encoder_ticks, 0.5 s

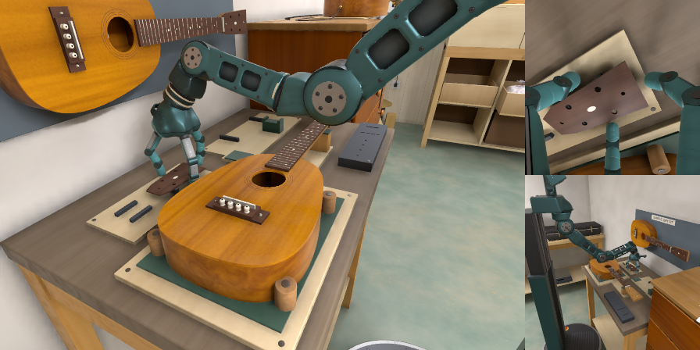R joints -18 37 68 20 -70 149, 594 207 21, 0 0 -100, -66 -75 1, 85, tips 0 -51 153, 44 25 153, -44 25 152. Torso joints 707. Base. Camera 37 494 343, 63 -60 -50, -70 -71 -2
1839,2463,2825,2274,1249,3742,85,0,-51,153,44,25,153,-44,25,152,707,0,0,2048

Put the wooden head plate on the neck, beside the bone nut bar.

1839,2462,2822,2275,1253,3741,75,0,-46,153,40,23,153,-40,22,152,707,0,0,2048
